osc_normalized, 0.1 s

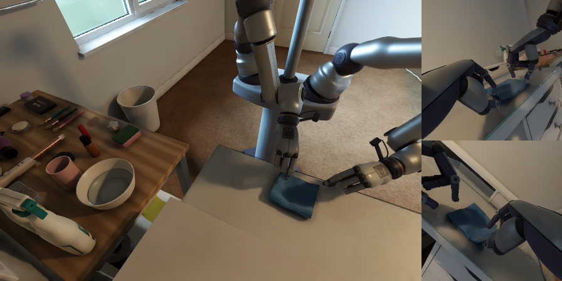R 473 161 783, 27 8 -96, 92 29 28, 11, tips 17 28 137, 25 74 138, 6 36 98, -11 31 88. L 448 300 780, 37 -61 -70, -73 28 -63, 11, tips 17 -28 137, 25 -74 138, 6 -37 99, -11 -31 88. Camera 924 191 1358, -56 -40 -73, -54 84 -5

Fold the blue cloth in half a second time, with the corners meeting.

[0.014, 0.024, 0.042, 0.006, -0.021, 0.001, 0.80, 0.000, 0.000, 0.000, 0.000, 0.000, 0.000, 0.000, 0.000, 0.000, 0.000, 0.000, 0.000, 0.000, 0.000, 0.000, 0.000, 0.000, 0.000, 0.79, 0.000, 0.000, 0.000, 0.000, 0.000, 0.000, 0.000, 0.000, 0.000, 0.000, 0.000, 0.000]
